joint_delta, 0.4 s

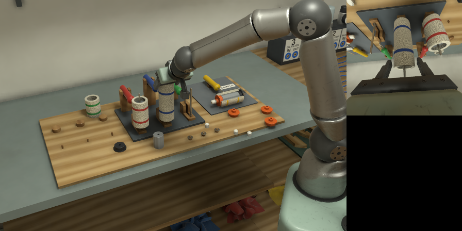R joints -25 13 -29 111 -49 31 82, 591 -108 198, 51 -50 -70, 71 71 1, 69. Torso joints 467. Base. Camera 144 995 825, 30 -79 -54, -94 -35 -1

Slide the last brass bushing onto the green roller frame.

R502493504494508510487503 B500500500
